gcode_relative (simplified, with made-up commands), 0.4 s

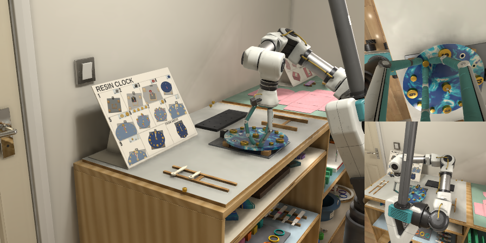R 364 186 889, 12 1 -99, 83 -56 9, 16, tips 0 -14 199, 13 8 199, -12 8 199. Base. Camera -316 1467 1418, 60 -74 -30, -78 -63 0

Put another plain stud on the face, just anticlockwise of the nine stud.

G91 G1 X0.3 Y0.3 Z0.6 A0.0 B0.0 C0.0 S26.7
M100 (thumb) 0.0 -6.1 0.6
M100 (index) 2.2 1.4 -0.2
M100 (middle) -4.0 1.6 0.6
